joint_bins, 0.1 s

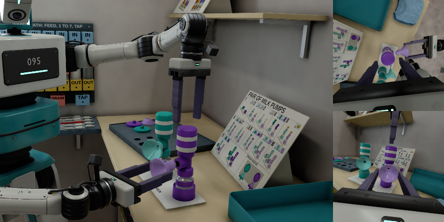R joints 37 25 -53 77 -40 38 -98, 546 59 123, 26 96 0, 96 -26 0, 71. L joints 99 24 -79 62 93 -105 23, 574 173 261, 0 -6 -100, -28 -96 5, 78. Torso joints 379. Base. Camera 999 -733 529, -46 85 -25, 87 49 3

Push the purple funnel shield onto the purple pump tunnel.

128 128 128 128 128 128 128 121 128 127 127 127 127 128 128 156 128 128 128 128
